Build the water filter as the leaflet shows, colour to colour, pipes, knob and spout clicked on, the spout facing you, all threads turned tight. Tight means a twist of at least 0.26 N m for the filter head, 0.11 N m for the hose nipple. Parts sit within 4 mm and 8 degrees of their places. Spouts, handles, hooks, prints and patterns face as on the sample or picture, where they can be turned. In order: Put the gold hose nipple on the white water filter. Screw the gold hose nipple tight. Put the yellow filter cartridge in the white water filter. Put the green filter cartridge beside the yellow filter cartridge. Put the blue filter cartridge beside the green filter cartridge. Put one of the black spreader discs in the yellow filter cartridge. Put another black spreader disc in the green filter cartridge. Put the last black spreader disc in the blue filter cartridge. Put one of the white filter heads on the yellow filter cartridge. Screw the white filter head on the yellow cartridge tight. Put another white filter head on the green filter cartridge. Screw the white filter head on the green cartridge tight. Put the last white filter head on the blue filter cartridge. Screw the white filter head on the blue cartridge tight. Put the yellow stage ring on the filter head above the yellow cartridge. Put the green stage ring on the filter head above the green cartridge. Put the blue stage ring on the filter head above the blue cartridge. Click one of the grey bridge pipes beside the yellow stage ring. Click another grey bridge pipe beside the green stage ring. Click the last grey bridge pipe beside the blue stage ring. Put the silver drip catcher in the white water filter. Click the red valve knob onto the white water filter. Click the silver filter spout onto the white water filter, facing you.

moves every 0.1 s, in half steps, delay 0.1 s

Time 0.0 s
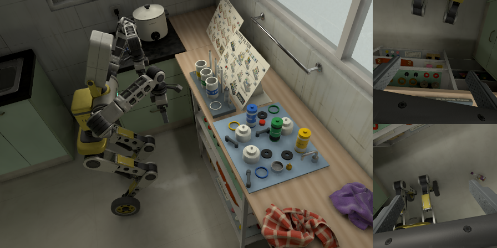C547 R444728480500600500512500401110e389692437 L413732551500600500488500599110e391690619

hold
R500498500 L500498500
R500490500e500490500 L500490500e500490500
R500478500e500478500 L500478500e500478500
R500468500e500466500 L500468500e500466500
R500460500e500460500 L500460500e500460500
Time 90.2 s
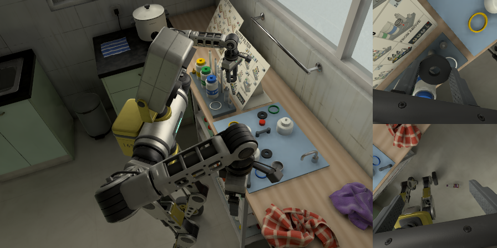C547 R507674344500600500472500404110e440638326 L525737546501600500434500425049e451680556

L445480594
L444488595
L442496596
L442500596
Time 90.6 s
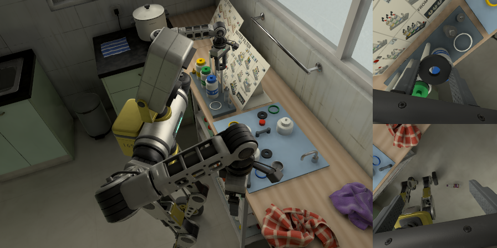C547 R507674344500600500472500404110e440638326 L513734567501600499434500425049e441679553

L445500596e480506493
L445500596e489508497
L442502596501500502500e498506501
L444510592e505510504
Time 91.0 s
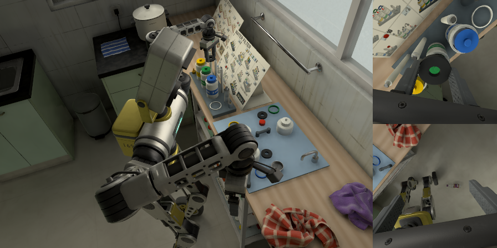C547 R507674344500600500472500404110e440638326 L500734588501600499434500424049e438680552

L451520583
L463530565
L473538545
L485536527
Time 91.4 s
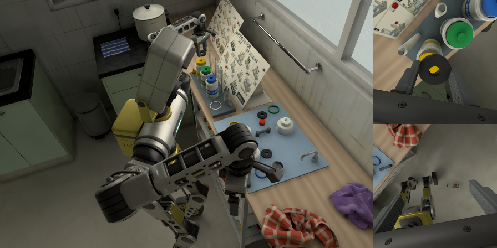C547 R507674344500600500472500404110e440638326 L491738603500600499435500424049e439682553

L495528512
L499516503
hold
hold
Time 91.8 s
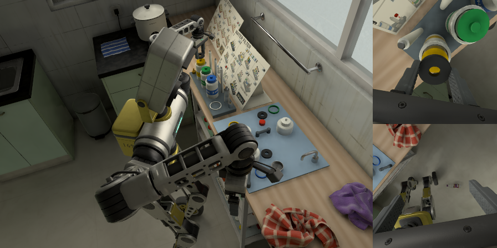C547 R507674344500600500472500404110e440638326 L489744607500600500434500425049e440684554

hold
L502508499
L502520499
L502528499
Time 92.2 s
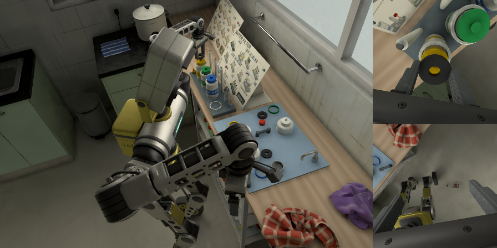C547 R507674344500600500472500404110e440638326 L489745607500600500434500424049e440685554

L502530499
L502524499
L500516500
hold
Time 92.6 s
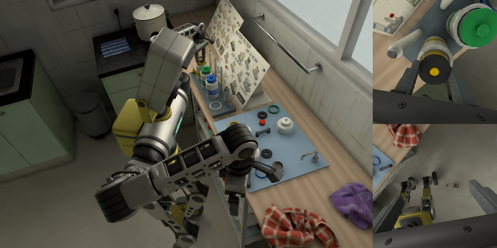C547 R507674344500600500472500404110e440638326 L489751606500600500434500425049e441687554

hold
hold
L500500500500500500517
hold
hold
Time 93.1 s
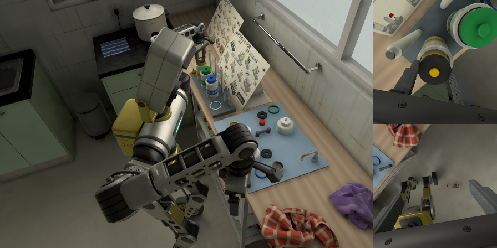C547 R507674344500600500472500404110e440638326 L489751606500600500434500425066e441687554

hold
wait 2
L500488500
L500472500
L499448498e496486498
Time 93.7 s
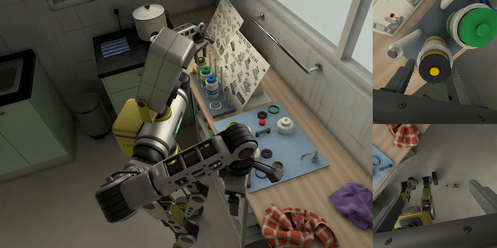C547 R507674344500600500472500404110e440638326 L489748606500600500434500424066e441686554

L501430495500502500500e495480496
L506424483500506500500e495474496
L515430466500510500500e488474491
L524452442500516500500e483482491
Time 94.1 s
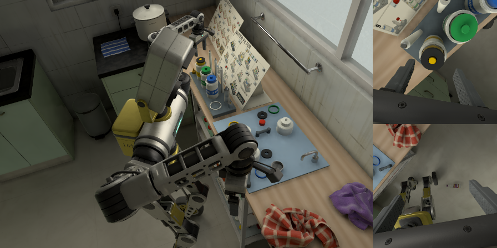C547 R507674344500600500472500404110e440638326 L491733603500600500431500427066e439681553

L535474420500522500500
L541490407500526500500
L547498401500528500500
L553500400497530499500
